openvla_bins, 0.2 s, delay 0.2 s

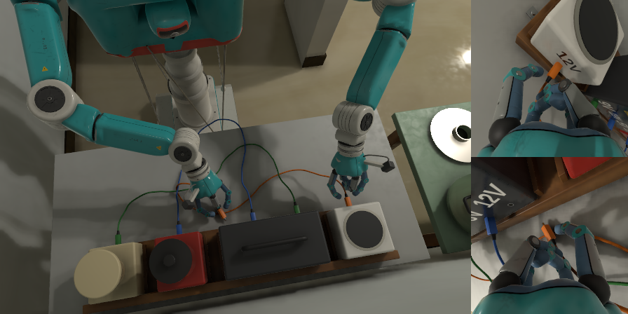R -46 141 813, 34 78 52, -40 -38 84, 0, tips 0 16 97, 20 0 123, 0 -16 72, -20 0 123. L 293 95 786, 12 86 49, 14 48 -87, 0, tips 0 -16 96, 21 0 123, 0 16 72, -21 0 123. Base. Camera 840, 1 -33 -94

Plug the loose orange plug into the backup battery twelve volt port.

128 128 128 128 128 128 0 128 128 128 128 128 128 128 128 128 128 128 128 128 128 128 128 128 128 1 128 128 128 128 128 128 128 128 128 128 128 128 128 128 128
